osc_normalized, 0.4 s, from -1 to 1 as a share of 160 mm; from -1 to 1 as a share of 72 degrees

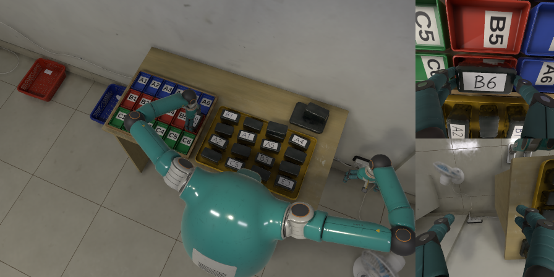R 349 -444 212, 0 -1 -100, 1 100 -1, 110, tips 0 -64 146, 12 63 146, -12 63 146. L 433 396 53, 0 -2 -100, 100 -1 0, 96, tips 0 58 146, 12 -55 147, -12 -55 147. Base. Camera -323 -130 1753, 36 22 -90, 40 -91 -6

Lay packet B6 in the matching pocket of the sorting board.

[0.000, 0.000, 0.000, 0.000, 0.000, 0.000, -0.76, 0.000, 0.000, 0.000, 0.000, 0.000, 0.000, 0.000, 0.000, 0.000, -0.008, -0.006, 0.095, 0.000, 0.000, -0.007, -0.74, 0.000, 0.076, -0.004, 0.000, -0.080, -0.004, 0.000, -0.074, -0.004, 0.000, 0.000, 0.000]
